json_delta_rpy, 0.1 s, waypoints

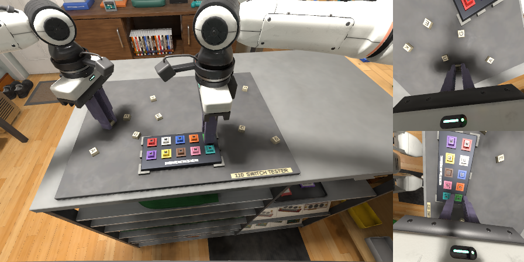R 421 -29 51, 0 0 -100, 99 11 0, 26. L 482 252 26, 0 0 -100, -97 24 0, 17. Base. Head 0 52. Camera 145 0 412, 62 0 -79, 0 -100 0

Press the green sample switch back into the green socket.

{"right": {"position": {"x": 0.2, "y": 0.0, "z": -0.5}, "rotation": {"roll": 0.0, "pitch": -0.2, "yaw": 0.1}, "grip": 0.10}, "left": {"position": {"x": 0.2, "y": 0.2, "z": 0.4}, "rotation": {"roll": -0.1, "pitch": 0.1, "yaw": 0.0}, "grip": 0.00}, "head": {"pan": -0.5, "tilt": -0.2}}
